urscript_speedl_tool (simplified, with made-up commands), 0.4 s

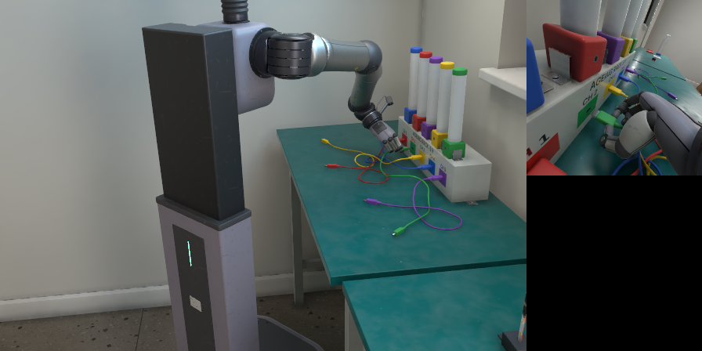R 393 615 1637, 54 84 1, 10 -5 -99, 6, tips 15 25 90, 15 51 92, 5 37 56, -8 35 49. Base. Camera 653, -2 38 92, 100 5 0

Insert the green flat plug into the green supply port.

speedl(in_tool([0.014, 0.000, 0.012, 0.05, -0.02, 0.05]), a=5)
rq_move(246)
set_thumb([0.000, 0.000, 0.000])
set_index([0.000, 0.000, 0.000])
set_middle([0.000, 0.000, 0.000])
set_ring([0.000, 0.000, 0.000])
set_base([0.000, 0.000, 0.000])
